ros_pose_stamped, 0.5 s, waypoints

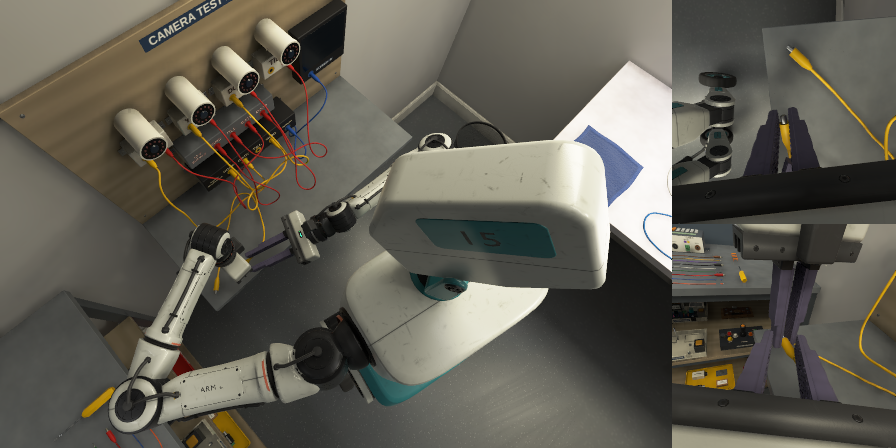R 346 273 102, 14 93 -34, 99 -15 0, 29. L 353 320 75, 0 0 -100, 95 30 0, 13. Base. Camera 53 242 1038, 27 -21 -94, -51 -86 4
right_pose: {position: {x: 0.3462, y: 0.2727, z: 0.1017}, orientation: {x: -0.620, y: -0.535, z: -0.436, w: 0.374}}
right_gripper: {position: 0.0290}
left_pose: {position: {x: 0.3532, y: 0.3203, z: 0.0748}, orientation: {x: -0.592, y: -0.806, z: -0.001, w: 0.001}}
left_gripper: {position: 0.0125}
base: {forward: 0.0000, left: 0.0000, turn_left: 0.000}

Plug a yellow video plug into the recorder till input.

right_pose: {position: {x: 0.3463, y: 0.2725, z: 0.1017}, orientation: {x: -0.620, y: -0.534, z: -0.436, w: 0.374}}
left_pose: {position: {x: 0.3508, y: 0.3151, z: 0.0780}, orientation: {x: -0.760, y: -0.650, z: -0.002, w: 0.001}}
left_gripper: {position: 0.0000}
base: {forward: 0.0001, left: 0.0000, turn_left: 0.000}
